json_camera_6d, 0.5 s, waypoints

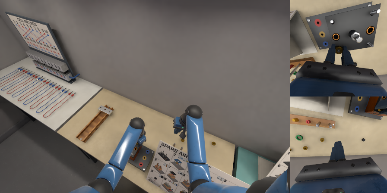R 187 209 818, -20 59 78, -97 -25 -5, 0. L -42 295 861, 0 67 74, -64 -57 52, 23. Base. Camera 1765, 0 -67 -74
{"right": {"position": [0.187, 0.209, 0.818], "rotation": [-0.166, 0.765, -0.623, -0.967, -0.251, -0.051], "gripper": 0.000}, "left": {"position": [-0.042, 0.295, 0.861], "rotation": [-0.768, 0.473, -0.431, -0.640, -0.570, 0.515], "gripper": 0.023}, "base": [0.000, 0.000, 0.000]}

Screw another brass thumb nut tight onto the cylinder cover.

{"right": {"position": [0.187, 0.209, 0.818], "rotation": [-0.166, 0.765, -0.623, -0.967, -0.251, -0.051], "gripper": 0.000}, "left": {"position": [-0.042, 0.295, 0.862], "rotation": [-0.774, 0.468, -0.427, -0.633, -0.574, 0.519], "gripper": 0.034}, "base": [0.000, 0.000, 0.000]}
